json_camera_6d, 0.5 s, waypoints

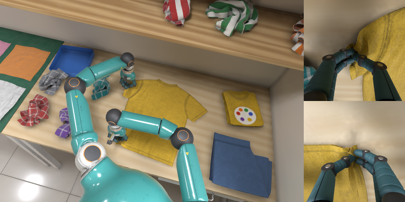R -173 199 1102, -5 56 83, -95 -28 13, 0, tips 0 -5 142, 12 7 144, -12 8 144. L -142 -89 1284, -7 53 85, 94 32 -12, 0, tips 0 4 142, 12 -6 144, -12 -6 144. Base. Camera 1842, 6 -53 -84
{"right": {"position": [-0.173, 0.199, 1.102], "rotation": [-0.310, 0.780, -0.543, -0.949, -0.285, 0.133], "gripper": 0.000, "thumb": [0.000, -0.005, 0.142], "index": [0.012, 0.007, 0.144], "middle": [-0.012, 0.008, 0.144]}, "left": {"position": [-0.142, -0.089, 1.284], "rotation": [0.330, -0.788, 0.520, 0.941, 0.315, -0.119], "gripper": 0.000, "thumb": [0.000, 0.004, 0.142], "index": [0.012, -0.006, 0.144], "middle": [-0.012, -0.006, 0.144]}, "base": [0.000, 0.000, 0.000]}

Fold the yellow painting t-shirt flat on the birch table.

{"right": {"position": [-0.170, 0.196, 1.096], "rotation": [-0.309, 0.778, -0.548, -0.947, -0.305, 0.100], "gripper": 0.000, "thumb": [0.000, 0.015, 0.129], "index": [0.012, -0.009, 0.136], "middle": [-0.012, -0.009, 0.137]}, "left": {"position": [-0.137, -0.096, 1.271], "rotation": [0.330, -0.792, 0.513, 0.940, 0.324, -0.105], "gripper": 0.000, "thumb": [0.000, -0.016, 0.130], "index": [0.012, 0.012, 0.135], "middle": [-0.012, 0.011, 0.136]}, "base": [0.000, 0.000, 0.000]}
